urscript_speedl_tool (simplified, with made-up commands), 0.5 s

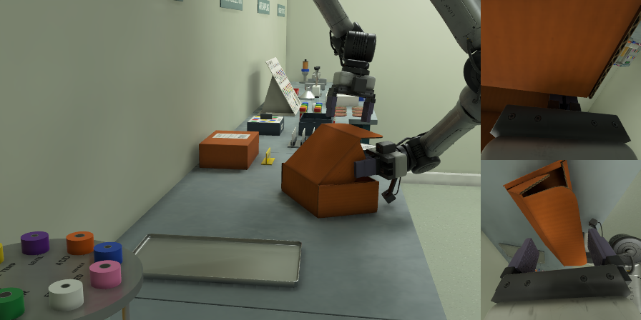R 274 219 1429, -15 98 -14, 97 17 16, 85. L 275 324 1288, -94 11 -32, 33 5 -94, 2. Base. Camera 432, 0 23 97, 100 0 0

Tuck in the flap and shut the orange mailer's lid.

right: speedl(in_tool([-0.065, -0.049, 0.045, -0.16, 0.16, -0.20]), a=5)
right: rq_move(1)
left: speedl(in_tool([0.000, 0.000, 0.000, 0.00, 0.00, 0.00]), a=5)
left: rq_move(254)
set_base([0.000, 0.000, 0.000])
